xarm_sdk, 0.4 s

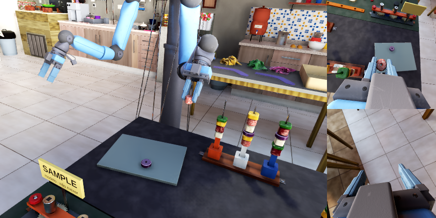R 651 -215 188, 58 0 -82, 0 -100 0, 94. L 438 508 253, 62 16 -76, 25 -97 0, 29. Base. Camera 1034 890 536, -69 -58 -43, -66 75 6
right.set_servo_cartesian([651.3, -215.2, 188.2, -179.7, -35.2, -0.2])
right.set_gripper_position(850)
left.set_servo_cartesian([437.9, 508.3, 252.5, -179.9, -40.2, 14.4])
left.set_gripper_position(259)
base.move(0.0, 0.0, 0.0)

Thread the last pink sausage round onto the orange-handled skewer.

right.set_servo_cartesian([651.2, -215.1, 188.2, -179.7, -35.2, -0.2])
left.set_servo_cartesian([388.8, 582.0, 292.6, -179.7, -40.1, 14.5])
left.set_gripper_position(230)
